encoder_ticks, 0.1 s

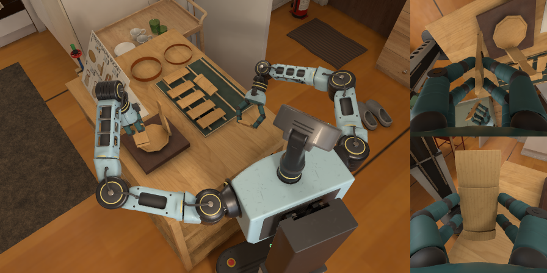R joints 94 34 -107 76 -26 86 166, 426 -62 216, -60 59 -54, 70 71 0, 51, tips 19 -33 131, 19 34 131, -19 35 131, -19 -34 131. L joints 105 67 -80 87 -75 109 21, 473 359 346, 3 -18 -98, 100 -9 4, 4, tips 18 11 130, 19 -9 130, -19 -10 130, -19 10 131. Torso joints 766. Base. Camera -305 350 1328, 54 -17 -82, -36 -93 -5
3115,2436,835,2916,1752,3030,3941,51,19,-33,131,19,34,131,-19,35,131,-19,-34,131,3246,2806,1143,3043,1191,3286,2284,4,18,11,130,19,-9,130,-19,-10,130,-19,10,131,766,0,0,2048

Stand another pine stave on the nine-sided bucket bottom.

3115,2437,835,2917,1752,3030,3940,36,19,-29,130,19,27,130,-19,29,130,-19,-27,130,3247,2807,1144,3044,1191,3286,2285,0,18,-2,124,20,12,118,-18,12,118,-18,-13,118,766,-4,13,1970
